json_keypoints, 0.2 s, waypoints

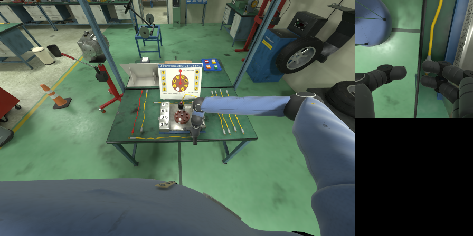R 582 56 859, -1 -3 -100, 93 36 -2, 25, tips 0 -24 158, 15 23 160, -15 23 160. Base. Head 20 53. Camera 127 24 1716, 56 21 -80, 35 -94 0
{"arm": {"points": [583.8, 59.4, 978.6, 561.3, 48.0, 859.1, 603.2, 64.3, 858.2], "thumb": [0.0, -24.2, 158.5], "index": [15.2, 23.2, 159.8], "middle": [-15.2, 23.3, 159.9]}, "base": [0.0, 0.0, 0.000], "head": [0.355, 0.925]}

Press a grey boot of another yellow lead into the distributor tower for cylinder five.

{"arm": {"points": [583.4, 59.1, 960.5, 561.8, 46.3, 841.1, 603.5, 62.9, 840.2], "thumb": [0.0, -24.9, 158.3], "index": [15.2, 23.1, 160.2], "middle": [-15.2, 23.1, 159.8]}}
